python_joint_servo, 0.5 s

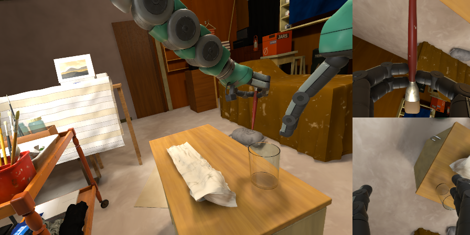R joints -18 14 14 17 -22 23 -96, 680 -195 261, 0 0 -100, -24 97 0, 126, tips 0 -75 146, 12 74 147, -12 74 147. L joints -6 17 -5 22 1 -3 -61, 878 71 242, 76 -11 -64, -10 95 -28, 7, tips 0 14 129, 12 -11 130, -12 -10 130. Camera 417 -241 374, 44 85 -30, 85 -50 -18
right.servo_j([-0.315, 0.240, 0.245, 0.301, -0.392, 0.394, -1.684])
right.gripper.move(0.126)
right.move_thumb(0.000, -0.075, 0.146)
right.move_index(0.012, 0.074, 0.147)
right.move_middle(-0.012, 0.074, 0.147)
left.servo_j([-0.105, 0.289, -0.085, 0.382, 0.022, -0.044, -1.071])
left.gripper.move(0.007)
left.move_thumb(0.000, 0.014, 0.129)
left.move_index(0.012, -0.011, 0.130)
left.move_middle(-0.012, -0.010, 0.130)

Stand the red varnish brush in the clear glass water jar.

left.servo_j([-0.153, 0.285, -0.041, 0.450, -0.297, -0.232, -1.235])
left.gripper.move(0.000)
left.move_thumb(0.000, 0.009, 0.127)
left.move_index(0.012, -0.006, 0.128)
left.move_middle(-0.012, -0.006, 0.128)
